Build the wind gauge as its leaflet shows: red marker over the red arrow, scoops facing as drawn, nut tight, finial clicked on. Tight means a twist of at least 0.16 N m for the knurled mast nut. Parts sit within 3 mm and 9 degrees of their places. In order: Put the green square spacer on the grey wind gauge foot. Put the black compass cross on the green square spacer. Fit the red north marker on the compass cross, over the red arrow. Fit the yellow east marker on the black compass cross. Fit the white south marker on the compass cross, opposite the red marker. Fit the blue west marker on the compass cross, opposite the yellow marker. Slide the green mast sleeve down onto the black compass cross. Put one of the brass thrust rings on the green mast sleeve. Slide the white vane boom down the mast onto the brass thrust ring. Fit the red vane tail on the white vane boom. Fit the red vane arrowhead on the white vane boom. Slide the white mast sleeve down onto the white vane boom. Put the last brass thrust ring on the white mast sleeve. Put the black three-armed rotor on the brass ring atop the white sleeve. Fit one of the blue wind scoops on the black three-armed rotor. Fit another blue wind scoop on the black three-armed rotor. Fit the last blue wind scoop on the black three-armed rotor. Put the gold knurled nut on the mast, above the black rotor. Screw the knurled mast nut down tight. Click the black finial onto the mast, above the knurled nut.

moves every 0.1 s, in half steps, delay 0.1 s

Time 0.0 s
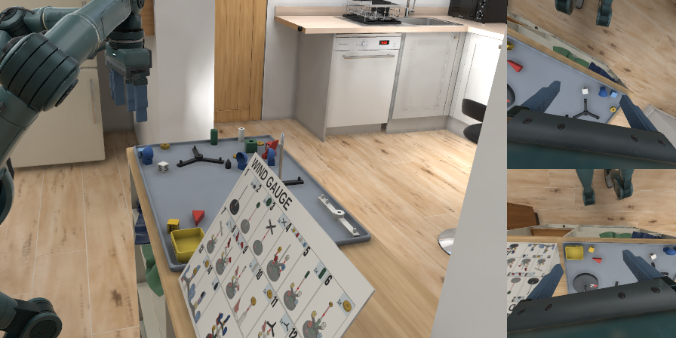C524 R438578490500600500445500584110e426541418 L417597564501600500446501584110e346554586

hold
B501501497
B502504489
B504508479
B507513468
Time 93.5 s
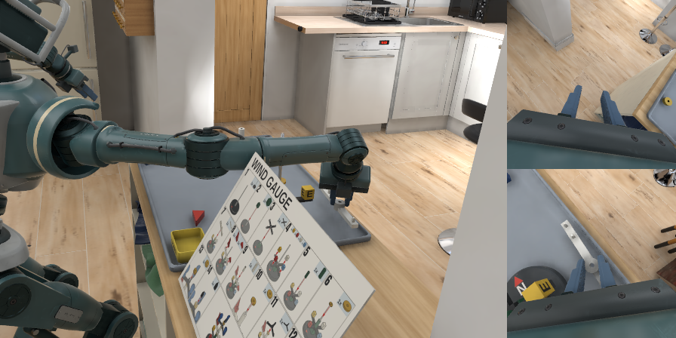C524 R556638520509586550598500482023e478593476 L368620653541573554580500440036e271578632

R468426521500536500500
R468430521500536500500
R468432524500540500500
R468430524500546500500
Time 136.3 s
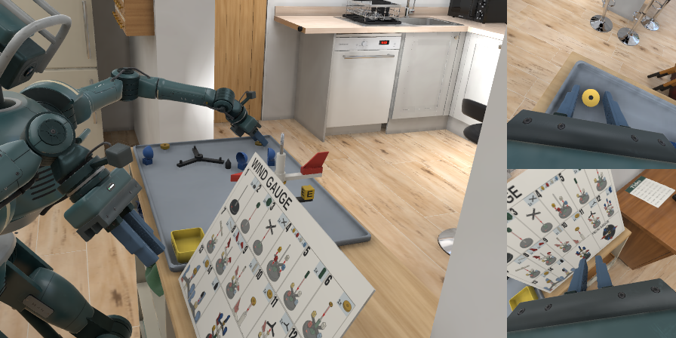C524 R467600398566574487481500402016e386589352 L511648640557573537554500416043e405598616

L500500500500500500460
L500500500500500500460
L500500500500500500460
hold
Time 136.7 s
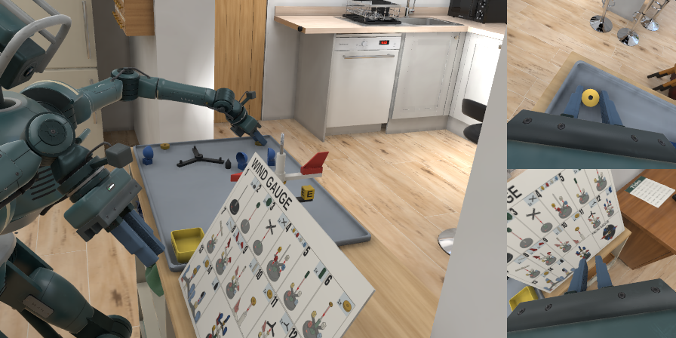C524 R467600398566574487481500402016e386589352 L512648640557573537554500416029e405598616

hold
hold
L497498500
L488488494
L480472482500502500500
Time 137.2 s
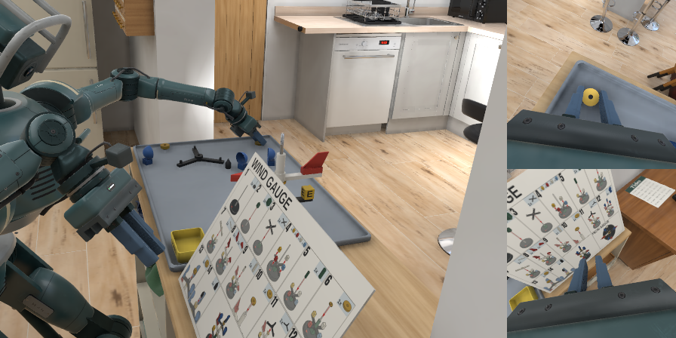C524 R467600398566574487481500402016e386589352 L511648640557573537554500416028e405598616

L480464465500506500500
L485460452500510500500
L493458429498512501500
L502452407498514501500e503488498
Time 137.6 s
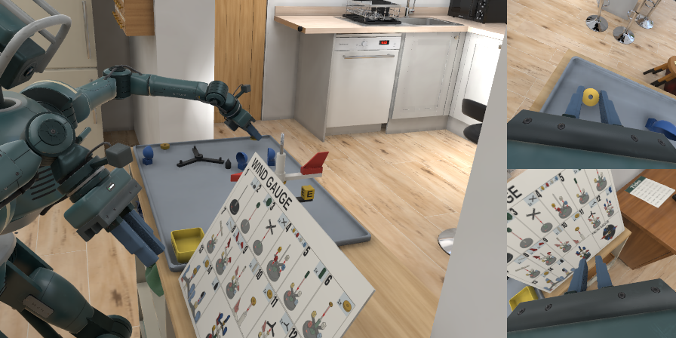C524 R467600398566574487481500402016e386589352 L507640631559573534550500413028e400598618

L506450396500516500500e509480496
L507452394500518500500e518484494
L506454396500518500500e520486493
L506454396500520500500
